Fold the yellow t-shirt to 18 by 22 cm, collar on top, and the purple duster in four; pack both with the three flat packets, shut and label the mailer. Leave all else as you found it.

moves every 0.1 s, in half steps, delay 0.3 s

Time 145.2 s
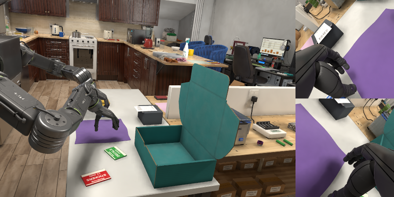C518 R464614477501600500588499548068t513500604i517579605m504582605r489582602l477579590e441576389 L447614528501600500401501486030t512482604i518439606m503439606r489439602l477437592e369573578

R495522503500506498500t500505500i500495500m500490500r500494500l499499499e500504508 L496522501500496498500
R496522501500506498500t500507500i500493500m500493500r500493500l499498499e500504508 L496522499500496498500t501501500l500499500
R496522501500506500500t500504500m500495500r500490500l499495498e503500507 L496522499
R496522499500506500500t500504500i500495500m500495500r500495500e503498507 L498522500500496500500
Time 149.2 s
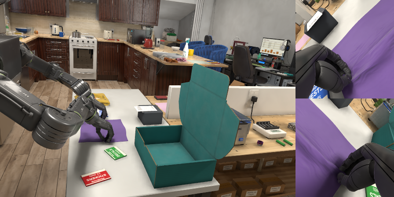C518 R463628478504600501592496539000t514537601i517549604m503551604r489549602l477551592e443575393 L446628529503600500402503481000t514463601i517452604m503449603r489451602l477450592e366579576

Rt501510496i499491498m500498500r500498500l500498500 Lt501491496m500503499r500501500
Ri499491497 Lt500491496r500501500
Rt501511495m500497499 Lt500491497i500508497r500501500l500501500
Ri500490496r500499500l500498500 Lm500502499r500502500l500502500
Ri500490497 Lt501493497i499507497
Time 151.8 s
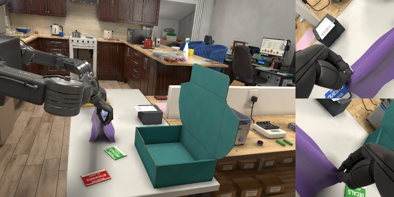C518 R461605477489599497592511539000t514539602i517549605m503547604r489544602l477546592e450551393 L444605529490599496402489481000t513458600i519454605m503452605r489457602l476455592e372564581

R493462497498500510500e497450504 L491462496e507454503
R494474497e498466502 L493474497497500506500e506468501
hold
hold
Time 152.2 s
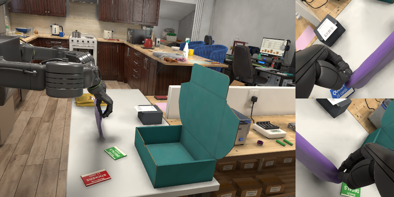C518 R459596476481598494590519539000t514539602i517549605m503547604r489544602l477546592e450537394 L442596529482598494404481481000t513458600i519454605m503452605r489457602l476455592e375552582

hold
L500498500
hold
hold
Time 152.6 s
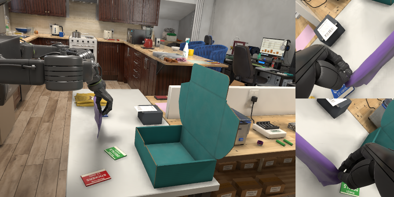C518 R459594476480598494590521539000t514539602i517549605m503547604r489544602l477546592e450535394 L442594528480598493404479481000t513458600i519454605m503452605r489457602l476455592e375550582

hold
R498498498
hold
hold
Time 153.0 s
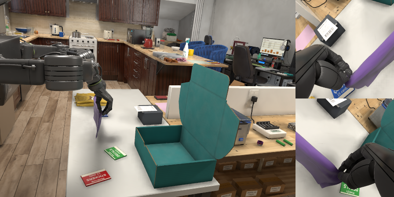C518 R459594476480598494590521539000t514539602i517549605m503547604r489544602l477546592e450535394 L442594529480598493404479481000t513458600i519454605m503452605r489457602l476455592e375550582

hold
hold
hold
hold
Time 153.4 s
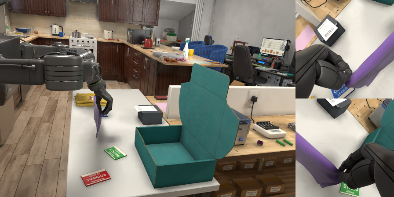C518 R459594476480598494590521539000t514539602i517549605m503547604r489544602l477546592e450535394 L442594529480598493404479481000t513458600i519454605m503452605r489457602l476455592e375550582

hold
hold
hold
R500508500 L500506502
R501516504500500502500e502496513 L501516506500500502500e500494500
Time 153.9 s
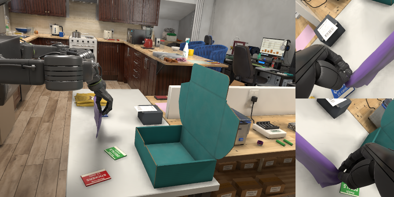C518 R459594476480598494590521539000t514539602i517549605m503547604r489544602l477546592e450535394 L442594529480598493404479481000t513458600i519454605m503452605r489457602l476455592e375550582

R506528509497500504500e504492521 L506528511499500504500e502490500
R512536514497500506500e505498527 L512536514499500506500e507488497
R517540515499500506500e507510528 L515540515499500506500e513488496
R522540514499500506500 L522540514499500506500e518486493
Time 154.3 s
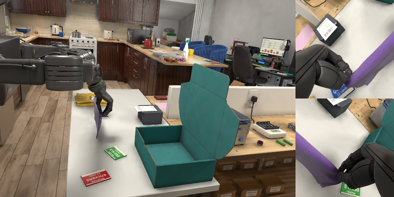C518 R459595476479598494590521539000t514539602i517549605m503547604r489544602l477546592e450535394 L442596529480598493404479481000t513458600i519454605m503452605r489457602l476455592e375550582

R526538513499500506500 L526538513499500506500e522488490
R530536512 L532534512499500506500e524492490
R535534511499500504500 L534532513
R537534511499500504500 L536532513499500504500
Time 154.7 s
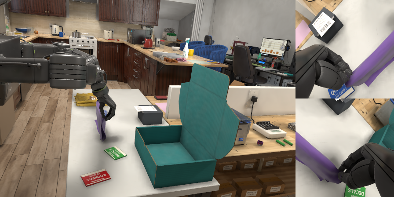C518 R463603479475597493589526538000t514539602i517549605m503547604r489544602l477546592e451536399 L446603532476597492405475482000t513458600i519454605m503452605r489457602l476455592e377547582

R539532511499500506500 L537532511499500504500
R537534511499500506500 L537534511499500506500
R537534511499500506500 L537534511499500506500
R535534511 L535534511497500506500
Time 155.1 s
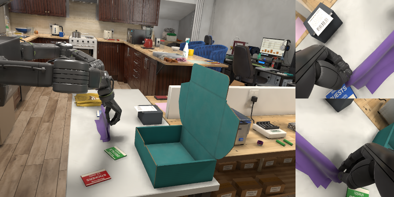C518 R468608481473596492588528538000t513539602i517549605m503547604r489544602l477546592e452539401 L451608534473596491406472482000t513458600i519454605m503452605r489457602l476455592e380547580

R535534509499500504500 L535536511
R533536508497500504500 L533536510499500504500
R533538508497500506500 L533536510499500504500
R531538508499500506500 L531538508499500506500
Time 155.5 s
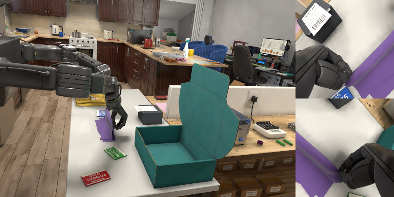C518 R474614483470595491587532538000t513539602i517549605m503547604r489544602l477546592e452543405 L457614536469595490407468482000t513458600i519454605m503452605r489457602l476455592e385550577

R529536508499500504500 L529536508
R523532506499500504500 L525532507499500504500
R519526506 L520526504499500504500
R514518503500500502500 L513518505
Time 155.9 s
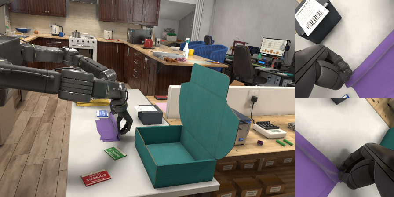C518 R480620485466594490586535538000t513539602i517549605m503547604r489544602l477546592e452548410 L463620538467594489408465483000t513458600i519454605m503452605r489457602l476455592e390553574

R508510501
L502504500
hold
R498500498
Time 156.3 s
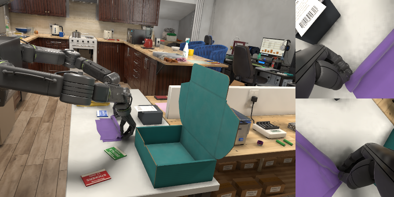C518 R483624486464593489585537537000t513539602i517549605m503547604r489544602l477546592e452551414 L466624539464593489409463483000t513458600i519454605m503452605r489457602l476455592e393556571

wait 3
R502500500 L502500500
R508500501 L508500501
R512502502 L512502502
R512502502 L512502502
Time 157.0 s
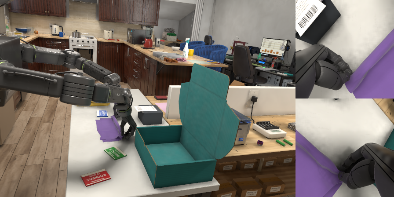C518 R484625486464593489585537537000t513539602i517549605m503547604r489544602l477546592e452552414 L466625539465593489409463483000t513458600i519454605m503452605r489457602l476455592e393556570

R508502501 L508502501
hold
hold
hold
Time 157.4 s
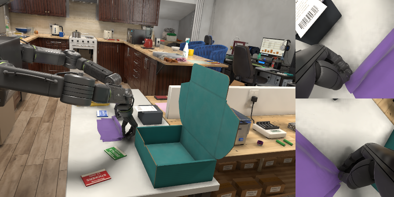C518 R486625486464593489585537537000t513539602i517549605m503547604r489544602l477546592e452553416 L468625539464593488409463483000t513458600i519454605m503452605r489457602l476455592e395557569

R500498498 L500498500500500498500
R502498498501500496500t501507497i500492497m501499500r500502500l499502500 L502496500501500496500t501497499i498506498m500502499r500498500l500498500
R502496500t500497501i500497499m500502501r500505500l499505500 L502496500t500507503i499500500m500499500r500495500l500495500
R502496500501500494500t499490502i500502500m500504501r500507500l499507500 L502496500501500494500t499513504i499496501m500497501r500493500l500493500
R502496500503500494500t499485502i500505500m500507501r500509500l500506500 L502496498503500494500t499518504i500493500m500494501r500492500
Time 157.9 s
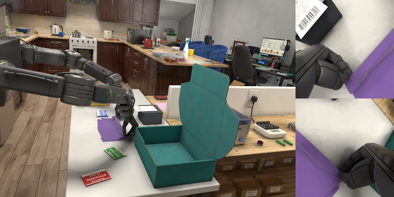C518 R486625487465593489585537537000t513539602i517549605m503547604r489544602l477546592e452553416 L469626539465593489408463483000t513458600i519454605m503452605r489456602l476455592e395557569

R504496501503500493500t499489502i500503500m500503501r500504500 L504496499503500494500t500510502i500497500m500498500r500496500
R504496499t500491501i500506500m500506501r500506500l501507500 L504496501503500494500t500509501i500493500m500494500r500493500l500493500
R504496499501500494500 L504496501501500494500t500505500
L502496500
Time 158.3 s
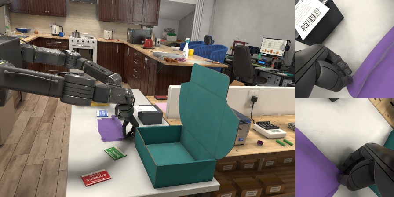C518 R487625487467594490586534538007t513531604i517551605m503551605r489551602l476552592e452553416 L470625540467594489408466483006t513469604i518450605m503449605r489450602l477449592e394557569

hold
L498498498500500498500
hold
hold
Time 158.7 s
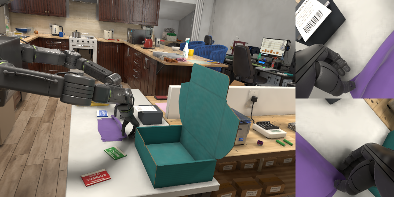C518 R488625487470595491587531538021t513522605i518556605m503556606r489556602l477558592e452552415 L471625540470595490407469482021t512477605i518444605m503444605r489443602l476442592e394557570

hold
R496486499503496496500 L498486500501502496500
R496472499506492491500r500501500 L496472499501504492500t500502500i500499500m500499500r500498500l500498500
R494458501508486487500 L496458501505506487500
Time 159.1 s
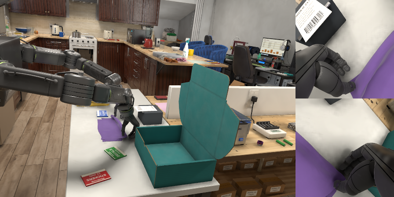C518 R488625487470595491587531538022t513522605i518557605m503557606r489557602l477559592e452552415 L471625540471595490406469482022t512478604i518443605m503443605r489443602l476442592e394557570

R493452503509478483500t500499500i500501500m500501500r500501500l500501500 L491452504505506483500t500502500i500498500m500498500l500498500
R491452504509474483500r500501500 L490452508505506483500t500504500i500496500m500496500r500497500l500496500
R485458503509470483500t500498500i500502500m500502500r500501500l500502500 L488456512505504483500t500502500i500498500m500498500r500498500l500498500
R481462503509470485500r500501500e499480471 L483462513503504482500t500505500i500495500m500495500r500495500l500495500
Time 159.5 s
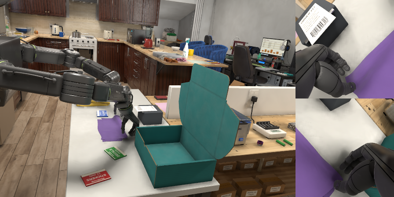C518 R488620487475597492586526543022t513522605i518557605m503557606r489558602l477559592e452551413 L471621540475597492405474484024t512479604i518443605m503443605r489441602l476440592e392556571

R477466502509468485500t500498500i500502500m500502499r500502500l500502500e499480471 L479466516503502482500t500502500i500498500m500498500r500498500l500498500
R473470501509468485500m500501500 L474470520505502483500t500506500i500494500m500494500r500494500l500494500
R467474500509468485500t500498500i500502500m500502500r500502500l500502500 L472474521505502483500t500502500i500499500m500499500r500499500l500499499
R464478499509470485500i500501500l500501500 L469478525505502483500t500507500i500494500m500494500r500494500l500494499
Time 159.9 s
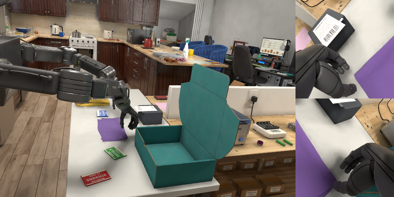C518 R486614488486599494580515558026t513520605i518558605m503559606r489559602l477561592e452547407 L469614542485599495402485486032t512483604i518438605m503438605r489438602l476436592e387553576

R464482499509470485500l500501500 L467484526505502485500t501502500i500499500m500499500r500499500l500499500
R468490498508476489500 L469490523504502489500t501506500i500494500m500494500r500494500l500494500
R474494497506482491500 L477494516502502490500
R484498499
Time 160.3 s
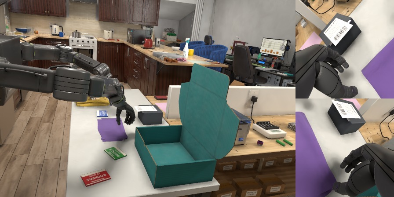C518 R481610489495600497569506572029t512519604i518560605m503560605r489561602l477562592e452545402 L465610546495600498401495487041t512488605i518434606m503434606r489433602l476432592e380551580

L493498503
hold
hold
hold
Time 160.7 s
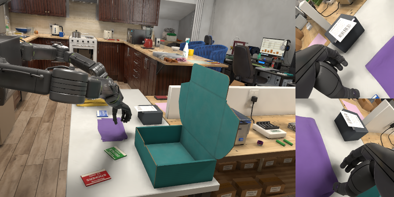C518 R478609489500600500562500579030t512518604i518560605m503561605r489561602l477563592e451545398 L462609549500600500401500488050t513492605i518430606m503429605r489429602l476427592e373551583

R495498503500494500500 L494498501t500501500i500499500m501499500r500499500l500499500
R492498511500486500500 L489498504t500502500i500498500m501498500r500498500l500497500
R488500520500476500500 L484500507500498500500t500503500i500497500m500497500r500497500l501499500
R485502528500468500500m500499500 L480502508500496500500l501498500
R484504532500464500500 L478506508t500504500i500496500m500496500r500497500l500497499
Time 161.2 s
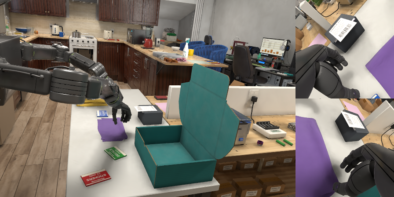C518 R477609489500600500559500580030t512518604i518560605m503561605r489561602l477563592e451545399 L461609550500600499401500488052t513493605i518429606m504429605r489428602l476426592e372551583

R484504532502462500500t500501500i500501500r500499500l500499500 L476508508500496500500t500503500l500497499
R484506532502462500500i500499500e503502529 L476510508500496500500t500504500i500496500m500496500r500496500l500497499
R482508531502460500500i500501500 L474512507500494500500
R484510530500460500500i500499500 L474514507t500504500i500496500m500496500r500495500l500497499
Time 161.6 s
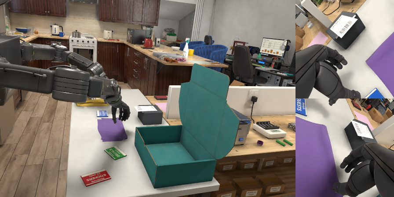C518 R475610494500600500543500590029t512518604i518560605m503560605r489561602l477562592e452545402 L458610551500600499401500486059t513496605i518425606m503425605r489425602l477423591e369551584

R484512530500460500500i500499500m500499500 L474514507502496500500r500497500
R485514528500462500500 L477516506502496500500t500505500i500496500m500496500r501496500l500497498
R483516527502460500500t500501500i500499500r500499500l500499500 L477518506500496500500t500503500
R483518527502460498500 L475520505500496500500t500504500i500496500m500496500r500496500l500496498
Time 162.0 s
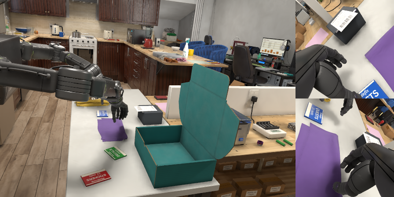C518 R473611499500600500525500597028t513519604i518560605m503560605r489560602l477562592e452546406 L455612553500600499401500483066t513500605i518421606m503421606r489420602l477420590e367551585

R483520527502460498500 L475520503500496500500t500503500r500497500
R483524525502462500500 L475524503500494500500t500503500i500497500m500497500r500497500l499495498
R483528525502462500500 L475526503
R486534522502464500500 L477530504500496498500
